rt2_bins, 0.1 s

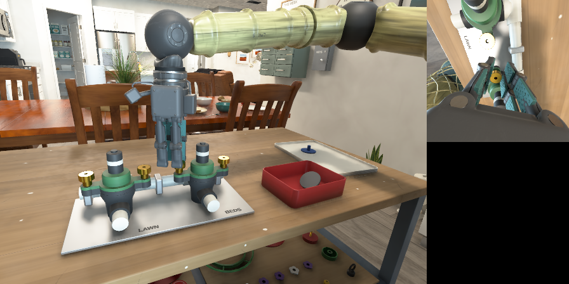R 657 232 918, 1 0 -100, 78 -63 1, 23. Camera 221 424 1105, 79 -53 -31, -55 -83 4

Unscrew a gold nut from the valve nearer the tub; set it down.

0 126 129 128 128 128 169 211
